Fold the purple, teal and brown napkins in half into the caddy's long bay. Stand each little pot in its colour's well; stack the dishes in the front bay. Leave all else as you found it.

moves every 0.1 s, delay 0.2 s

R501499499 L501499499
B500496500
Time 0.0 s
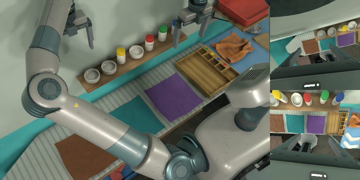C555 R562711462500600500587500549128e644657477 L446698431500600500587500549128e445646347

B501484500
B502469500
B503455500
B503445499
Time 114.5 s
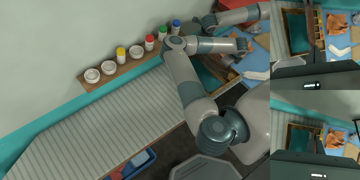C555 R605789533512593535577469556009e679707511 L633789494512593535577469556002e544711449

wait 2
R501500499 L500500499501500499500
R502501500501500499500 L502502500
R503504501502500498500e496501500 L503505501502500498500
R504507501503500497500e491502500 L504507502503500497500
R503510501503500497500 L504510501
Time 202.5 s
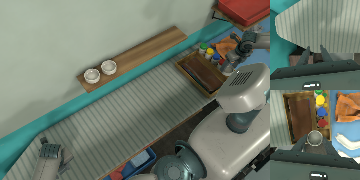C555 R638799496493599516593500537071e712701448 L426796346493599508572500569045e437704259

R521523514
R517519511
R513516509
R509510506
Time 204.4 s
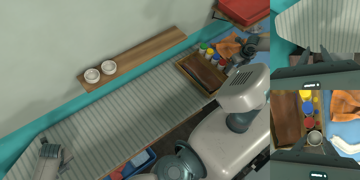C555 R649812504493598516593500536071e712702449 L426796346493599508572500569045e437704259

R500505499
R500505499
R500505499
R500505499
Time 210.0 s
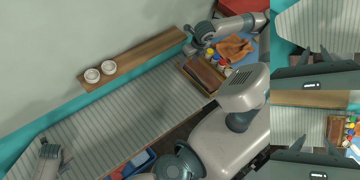C555 R569763474491598515586500551080e658706488 L425796346493599508572500569045e437705259

R446480487500497500500
R446481486
R447481487500498501500e441487502
R447483487500498501500
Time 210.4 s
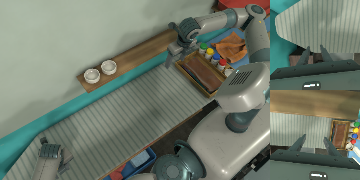C555 R551756470491599515584499554080e637704492 L425796346493599508572500569045e437705259

R447483487500498501500
R447484486
R446485486500498501500
R445485486
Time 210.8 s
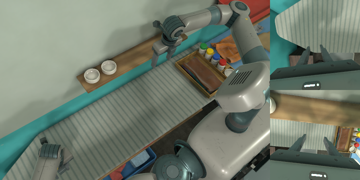C555 R534751466491599514583500555080e618700493 L425796346493599508572500569045e437704259

R444485486500498501500
R443485486
R443486486500498500500
R443487487
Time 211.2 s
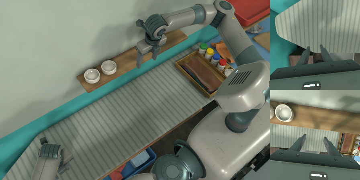C555 R516746462491599514582500557080e599697490 L425796346493599508572500569045e437704259

R444488489
R445490492501499501500e453490476
R449493495e457491476
R453496498
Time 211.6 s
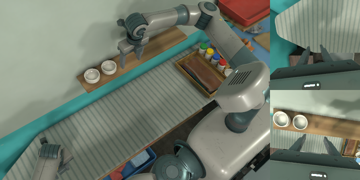C555 R497742458491599514581499558080e581694483 L425796346493599508572500569045e437704259

R460502502
R466508505
R473513506
R479513506
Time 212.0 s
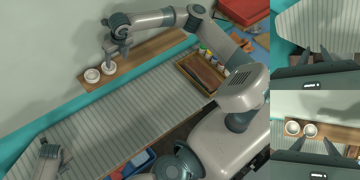C555 R481742457491599514581499559080e568691476 L425796346493599508572500569045e437705259

R485511505
R491507504
R496504502
hold
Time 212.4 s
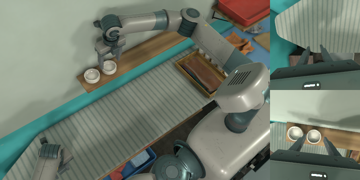C555 R474746459491599514581499559080e562693472 L425796346493599508572500569045e437705259

hold
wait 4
R503499500
hold
hold
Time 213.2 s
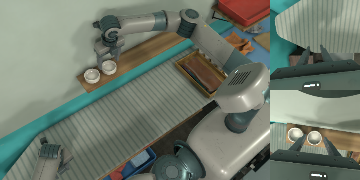C555 R473747460490598514581499559080e561694472 L425796346493599508572500569045e437705259

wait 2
R502500499
R502502499
R502505499
R502508499
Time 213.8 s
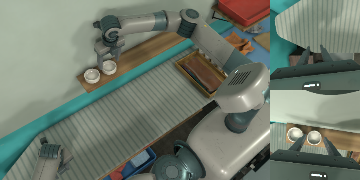C555 R473747460490598514581499559080e562694472 L425796346493599508572500569045e437705259

R502510498
R502510498499499501500
R502508498
R502506499
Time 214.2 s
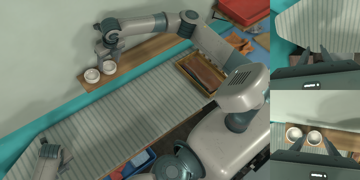C555 R474750459490598514581499559080e562696472 L425796346493599508572500569045e437705259

hold
hold
hold
hold
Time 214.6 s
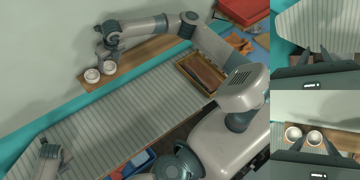C555 R474752459489599513580501559080e562698473 L425796346493599508572500569045e437705259

R501499500500500500496
hold
R501499499500500500496
hold
R502499499500500500496
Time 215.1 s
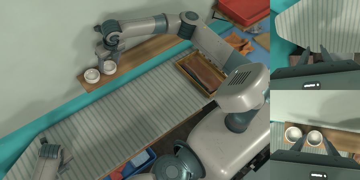C555 R474752459490599513581501559076e562698473 L425796346493599508572500569045e437705259

hold
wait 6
R502496499
R503494499
R504489497501501500500
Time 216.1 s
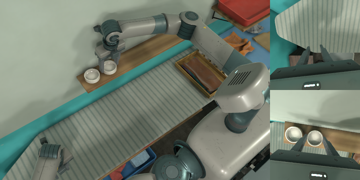C555 R474752459490599513580500559072e562698473 L425796346493599508572500569045e437705259

R506486494
R510488490
R514492485
R523496478500501500500e509498506
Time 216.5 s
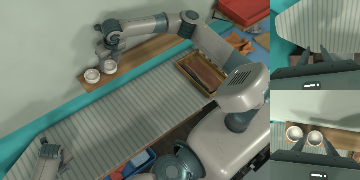C555 R475749457490598514581500559072e562696473 L425796346493599508572500569045e437705259

R530498472500502500500e512498508
R538499468500502500500
R541500468500502500500
R541501473499502500500
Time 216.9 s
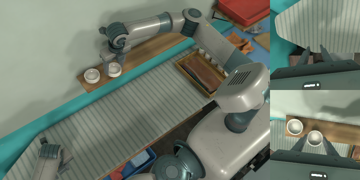C555 R482748450489598515582500558072e566695475 L425796346493599508572500569045e437704259

R537502480499502499500
R535503488499503499500
R534503494e520494511
R536504498500502500500e524487512
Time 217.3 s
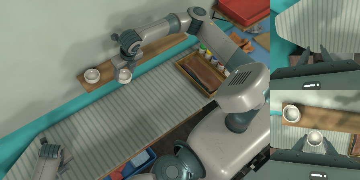C555 R493749443490598515583500556072e570696478 L425796346493599508572500569045e437704259

R538504501500502500500e527488513
R541506504e530494514
R542507507499502499500
R544508510499502499500
